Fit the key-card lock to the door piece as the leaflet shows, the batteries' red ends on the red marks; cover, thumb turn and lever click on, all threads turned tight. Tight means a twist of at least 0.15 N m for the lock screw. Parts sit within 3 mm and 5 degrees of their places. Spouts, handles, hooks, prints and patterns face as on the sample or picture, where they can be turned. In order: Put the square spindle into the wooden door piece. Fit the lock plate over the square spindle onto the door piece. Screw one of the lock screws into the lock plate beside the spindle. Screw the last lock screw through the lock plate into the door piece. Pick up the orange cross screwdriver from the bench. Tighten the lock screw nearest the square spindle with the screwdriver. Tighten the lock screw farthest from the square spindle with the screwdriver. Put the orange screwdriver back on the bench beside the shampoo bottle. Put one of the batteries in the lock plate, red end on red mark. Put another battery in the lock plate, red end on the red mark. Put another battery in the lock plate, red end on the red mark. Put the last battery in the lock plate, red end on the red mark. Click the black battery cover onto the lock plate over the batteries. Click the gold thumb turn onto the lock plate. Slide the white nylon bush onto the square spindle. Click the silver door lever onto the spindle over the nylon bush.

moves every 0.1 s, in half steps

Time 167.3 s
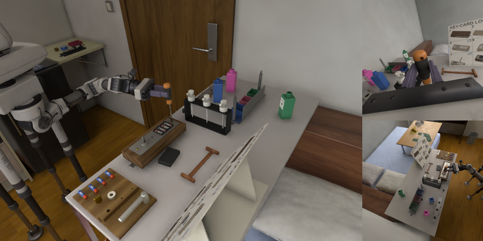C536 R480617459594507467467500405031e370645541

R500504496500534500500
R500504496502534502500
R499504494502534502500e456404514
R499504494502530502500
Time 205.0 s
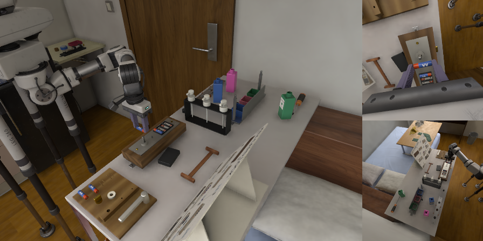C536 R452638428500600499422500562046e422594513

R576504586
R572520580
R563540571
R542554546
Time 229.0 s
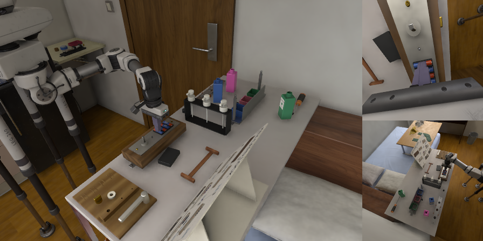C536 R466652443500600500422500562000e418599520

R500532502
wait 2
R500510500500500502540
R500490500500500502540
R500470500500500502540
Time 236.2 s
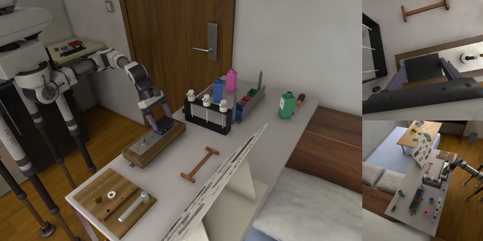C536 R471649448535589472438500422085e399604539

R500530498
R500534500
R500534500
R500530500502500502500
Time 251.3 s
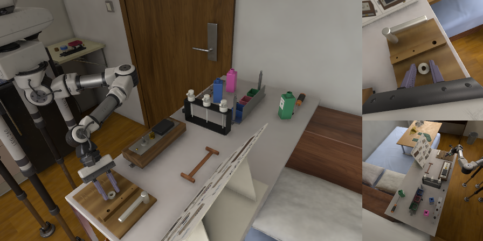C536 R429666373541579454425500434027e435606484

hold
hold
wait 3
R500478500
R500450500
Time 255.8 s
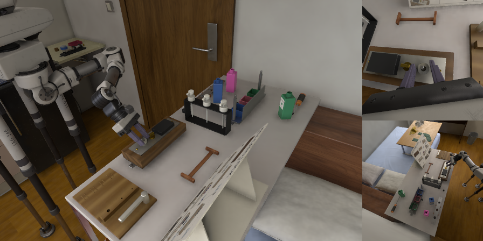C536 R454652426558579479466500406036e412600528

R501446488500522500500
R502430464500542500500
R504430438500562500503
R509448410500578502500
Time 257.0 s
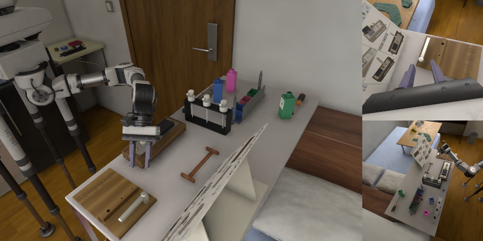C536 R458636376489579439401499516039e433608491

R502564436498572498500
R502574464500554500500
R500566484500534498500
R500540498500516498500
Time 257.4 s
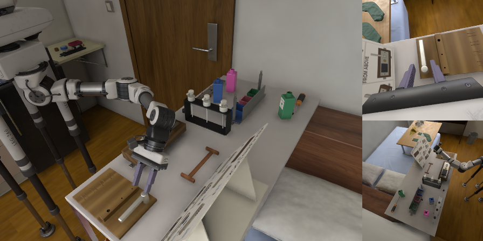C536 R458649365463578450419500559039e436616472

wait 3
R500500500500500500500
hold
hold
R502516500
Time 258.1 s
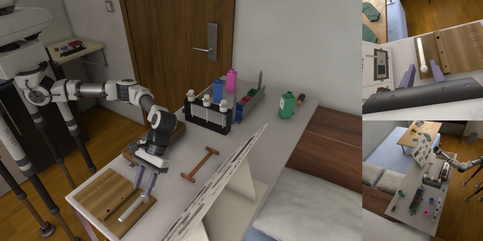C536 R458651365462579451421500561039e436617472

R502534500
R502542500
R500538500
R500534500
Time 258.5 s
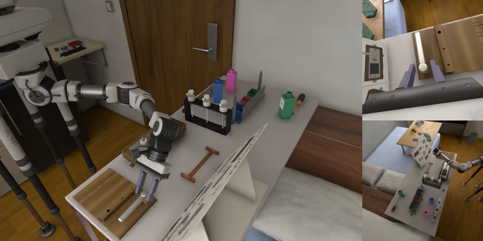C536 R458659365462578451421500561039e435621472

R500532500
R500520500
hold
hold
R500500500500500500461
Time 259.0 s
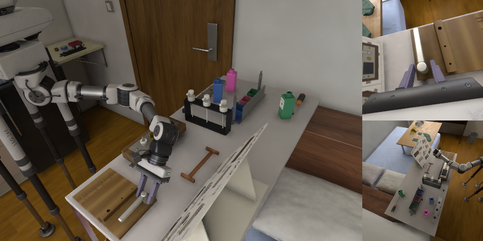C536 R458662365462578451421500561039e435623472

hold
hold
hold
hold
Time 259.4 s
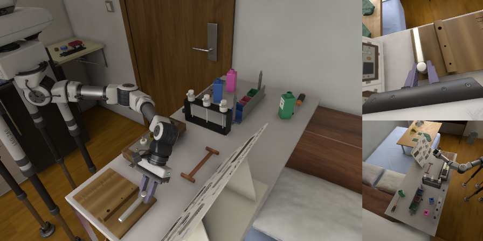C536 R458662365462578451421500561022e435623472

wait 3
R500472500
R500442502500498500500
R501410508500484500500
R500398518498468500500
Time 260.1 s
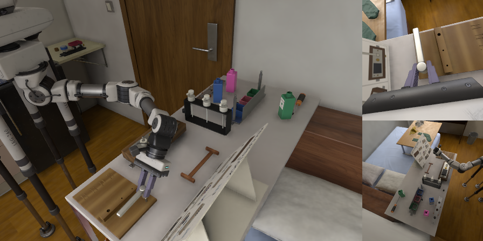C536 R458653365464579450419500558022e436618473

R500406540498448500500
R498428560496436502500
R496458584496428502500
R494478598496424502500e450474640
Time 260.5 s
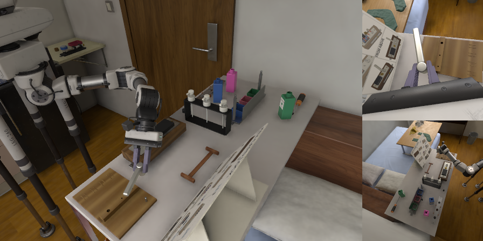C536 R458638376488578438402501521022e432610495

R491492610498424502500
R488498615498424502500
R488500619498424502500e420460617
R488500619496424500500e418464600
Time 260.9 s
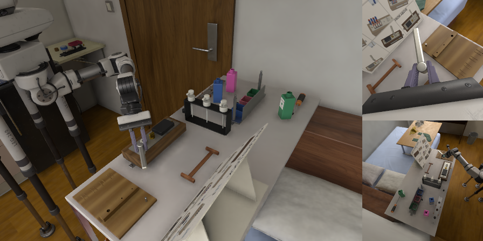C536 R456637399521576439405500469022e418603521

R488500621498424500500e419468586
R488502617498426500500
R493510592498440500500
R496520560498458500500
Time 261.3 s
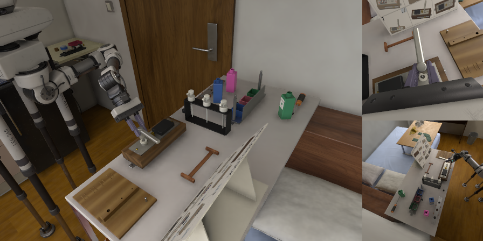C536 R454638419545575452428500431022e403598536

R499518528500478502500
hold
hold
R500500500
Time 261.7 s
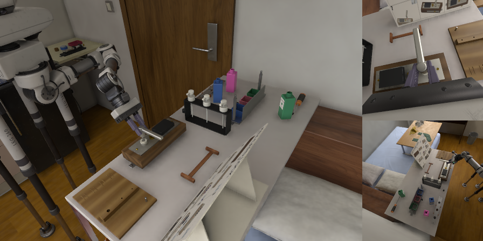C536 R454640425551576459438499422022e402599537

hold
hold
R500512500
R500524500
R498532500
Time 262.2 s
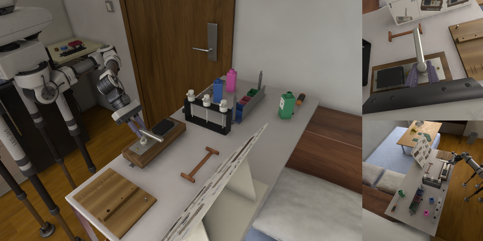C536 R454643425551576459438499422022e402600537

R500532500500500498500
R500534500
R500534500
R498532500
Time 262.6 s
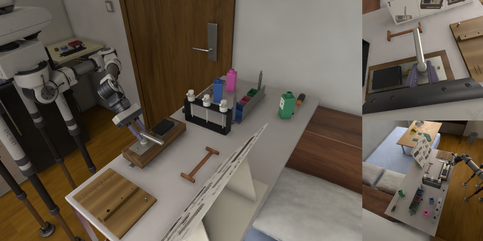C536 R453647425553574458437500422022e402604537

hold
hold
R500516500
R500502500e505486494
R498500500e502482498
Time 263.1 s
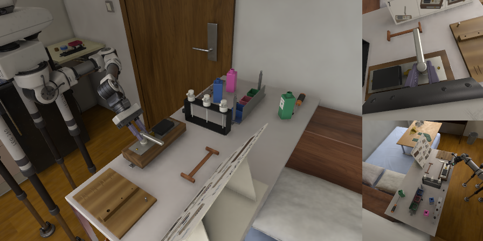C536 R454647425552574458438500422022e402603537

Re505488494
hold
hold
hold
R500500500502498504517
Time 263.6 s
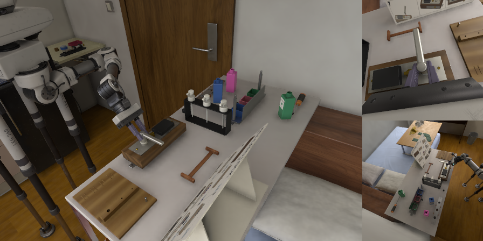C536 R454647425552574458438500422022e402603537

hold
hold
R500500500502500502500
hold
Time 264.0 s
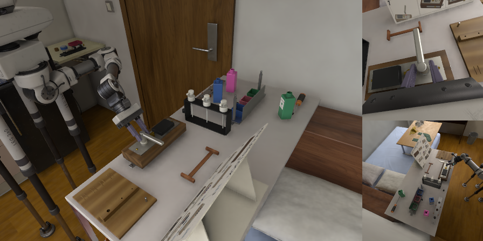C536 R454647425552575459438500422039e402602537

hold
R496488504
R491464505
R483438510
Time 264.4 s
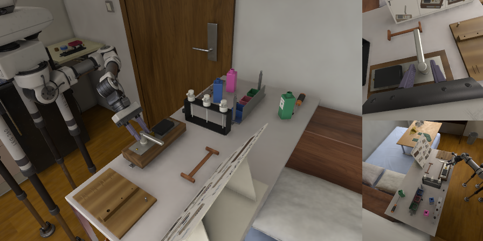C536 R453644425551576459438500422039e402600537

R473416513
R456410518500500500521
R440414518
R436430516
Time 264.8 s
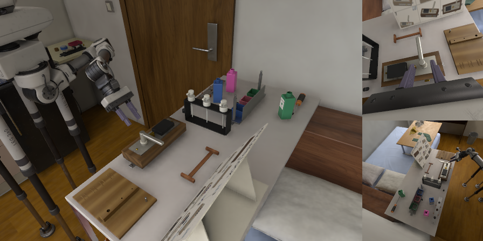C536 R445627429551575459438500421039e395591540

R446446513
R465466509
hold
hold
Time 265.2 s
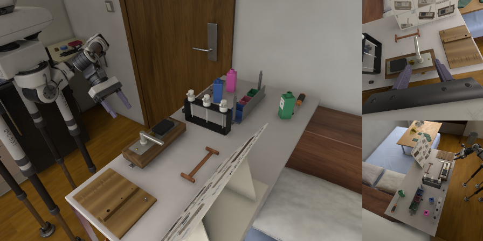C536 R437619430552575459438500421060e390587543

hold
R500500500
hold
hold
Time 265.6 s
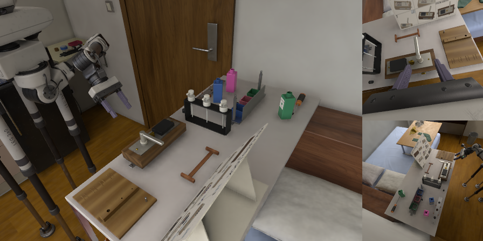C536 R437619430551576459438500422060e390588542

hold
hold
hold
hold
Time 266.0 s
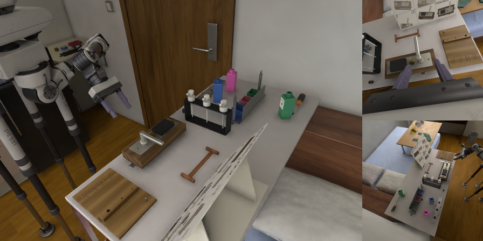C536 R437619430551576459438500422060e390588542

done
